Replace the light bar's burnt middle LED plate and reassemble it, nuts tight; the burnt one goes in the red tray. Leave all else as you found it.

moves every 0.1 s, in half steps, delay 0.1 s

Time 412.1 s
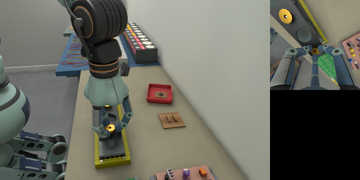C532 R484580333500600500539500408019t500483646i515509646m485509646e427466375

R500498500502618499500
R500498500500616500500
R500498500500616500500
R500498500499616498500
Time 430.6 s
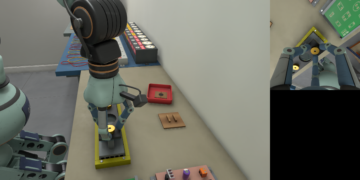C532 R484580333500600500409500459032t500476646i521512647m479512646e427465375

hold
R500490500
R500478500501500502500
R497460499
R489442497t500493500i505503500m495503500
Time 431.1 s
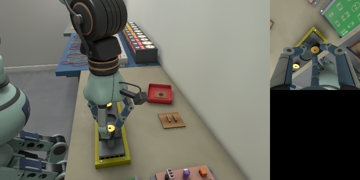C532 R483577333500600500409500458033t500476646i521512647m479512646e425464376

R470424493t500486500i511507500m489507500
R451416492
R438418489
R435424488
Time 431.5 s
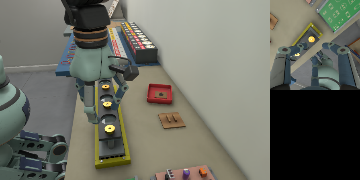C532 R476560332500600500409500458056t500463647i531518647m469518646e413456381

R449448492
R469476496
R487490496
hold
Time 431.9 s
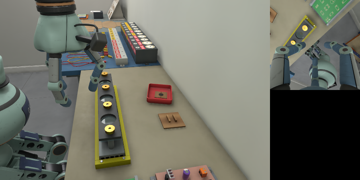C532 R466551330500600500409500459059t500462646i532519647m468519646e407453384

R500500500498500501500
hold
hold
hold
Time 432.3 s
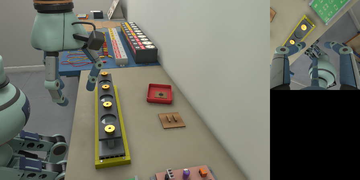C532 R466550330500600500409500458059t500462646i532519647m468519646e407453384

hold
hold
hold
hold
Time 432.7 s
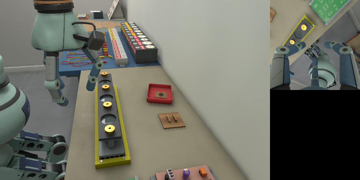C532 R466550330500600500409500458059t500462646i532519647m468519646e407453384

hold
hold
hold
hold
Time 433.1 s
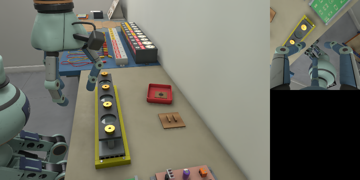C532 R466550330500600500409500458059t500462646i532519647m468519646e407453384

done
